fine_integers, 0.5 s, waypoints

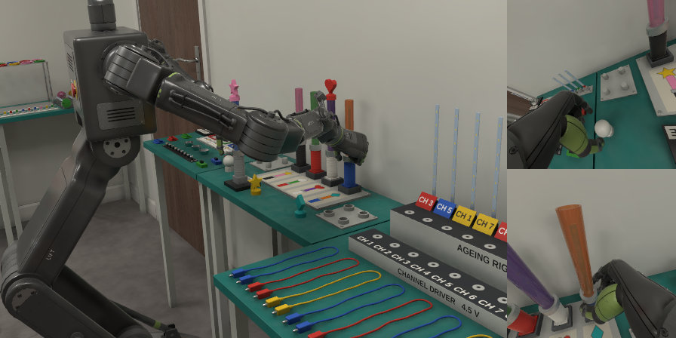R 629 -131 862, 23 62 -75, 93 -36 -1, 25, tips 15 19 124, 15 74 126, 6 43 74, -9 40 65, -21 39 60. L 405 259 826, 0 0 -100, -84 -54 0, 33, tips 15 -14 124, 15 -80 125, 6 -43 74, -10 -40 66, -22 -39 59. Base. Camera -184 -1518 1352, 34 89 -31, 93 -37 -6
62881,-13129,86213,-21543,-14751,-8100,2455,1472,1936,12416,1501,7443,12575,610,4340,7424,-945,4029,6549,-2095,3933,5964,40475,25885,82565,-27569,15055,2,3314,1474,-1355,12407,1531,-8001,12536,643,-4338,7370,-1007,-4032,6621,-2175,-3909,5933,0,0,0

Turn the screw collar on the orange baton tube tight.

62878,-13166,86441,-23783,-12073,-9030,300,1615,3181,12234,1653,6083,12348,612,4339,7175,-995,4029,6349,-2094,3933,5764,40452,25890,82578,-27571,15058,-1,3307,1486,-1336,12408,1535,-8005,12534,644,-4339,7380,-1012,-4008,6567,-2154,-3904,5936,0,-2,-5
